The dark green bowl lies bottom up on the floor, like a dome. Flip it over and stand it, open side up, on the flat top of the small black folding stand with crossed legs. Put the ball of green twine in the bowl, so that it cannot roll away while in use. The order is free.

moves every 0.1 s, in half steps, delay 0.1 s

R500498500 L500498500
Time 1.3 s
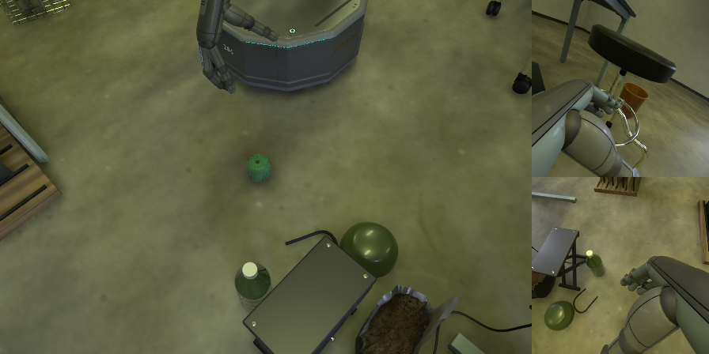C559 R479649409558581489431542440114t518487647i525624648m505625649r485625645l467623622e386576447 L682648581504548412400508500114t518513647i525376648m505376649r485375645l467377622e613603698

Rt500498500i500503499m500501500
Rt500490496i500512494m500507496r500503498l500501499
Rt498481490i500520488m500512492r500512493l499507496
Rt500475484i500524482m500521485r500522485l498516488 L498498502
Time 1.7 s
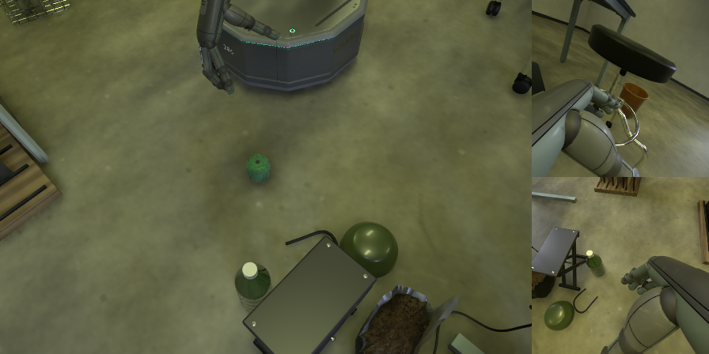C559 R480649409558581489431542440114t518481645i525630646m505629647r485627644l467622623e387576446 L682648580504548412400508500114t518513647i525376648m505376649r485375645l467377622e613603698

Rt501479483i500520481m500520484r500524482l498521483
Rt502487488r500514488l498519482
Rt500494494m500510491r500508492
Rt500498497r500505495
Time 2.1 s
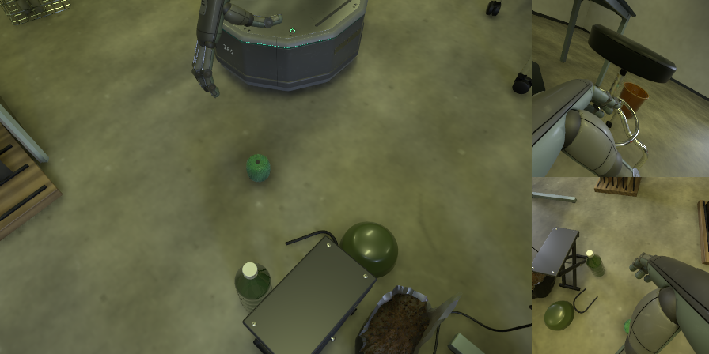C559 R480649409558581489431542441114t518457627i525654626m505650630r485651626l465644605e387576446 L682648581504548412400508500114t518513647i525376648m505376649r485375645l467377622e613603698

Rl499505494
R498502502t500500499 L500502500
R498510502e500510500 L500510500e500512500
R498522502e500522500 L500522502e500524500
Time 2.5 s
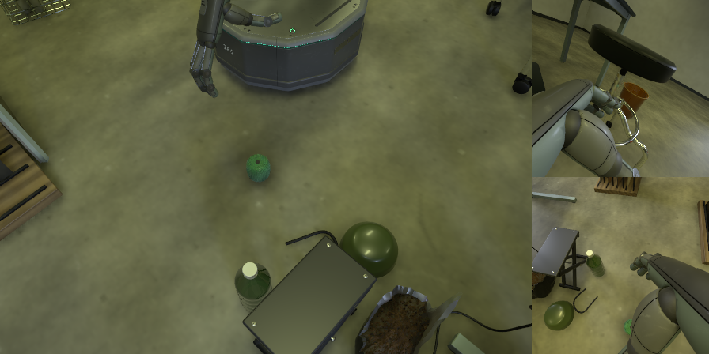C559 R480650409558581489431542440114t518456625i525654625m505655626r485655622l463649599e387576447 L682648581504548413400508500114t518513647i525376648m505376649r485375645l467377622e613603698

R500536500e500536500 L500536502e500536500
R500548500e500556502 L500548502e498552500
R500560500e498580506 L498560500e492568498
R500562502e496582508 L498562500e492570498
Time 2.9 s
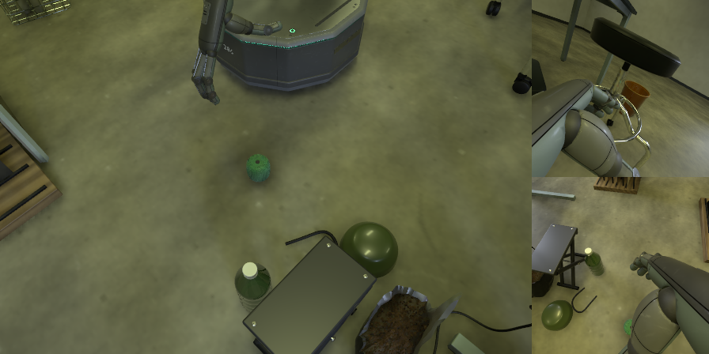C559 R479656409558581489431542441114t518456625i525654625m505655626r485655622l463649598e386582447 L682655581504548413400508500114t518513647i525376648m505376649r485375645l467377622e613609698

R500560502e498572504 L498558500e496566498
R498556502e500558502 L500554500e500556500
R498554500e500554500 L500554500e502554500
R498554500e500556500 L500554500e500556500
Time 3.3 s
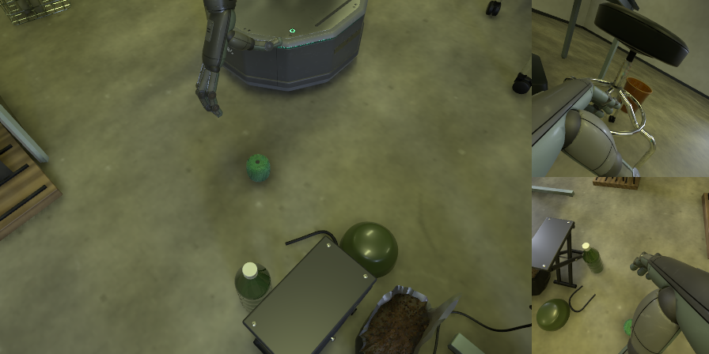C559 R479666410558581489431542440114t518456625i525654625m505655626r485655622l463649598e386595448 L682665581504548412400508500114t518513647i525376648m505376649r485375645l467377622e612620698

R500552500e500552500 L500552502e500552500
R500552500e500554500 L500552502e500554500
R500550500e500550498 L498550502e502550500
R500552500e500552500 L498552500e500554500
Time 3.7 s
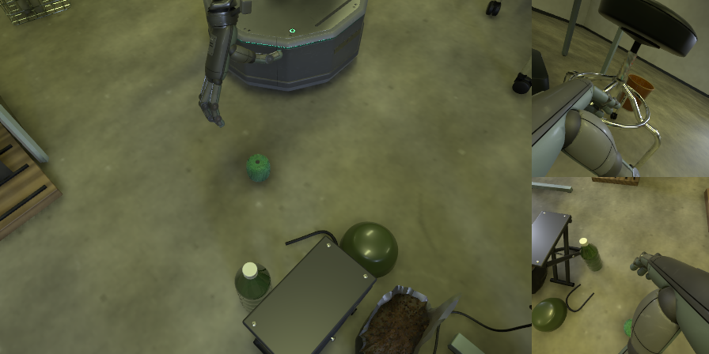C559 R479675409558581489431542440114t518456625i525654625m505655626r485655622l463649598e386603448 L682674581504548412400508500114t518513647i525376648m505376649r485375645l467377622e612629698

R500552502e500552500 L498552500e500554500
R500552502e500554500 L500552500e500554500
R500552502e500552500 L500552500e502552500
R498554500e500556500 L500554502e500556500
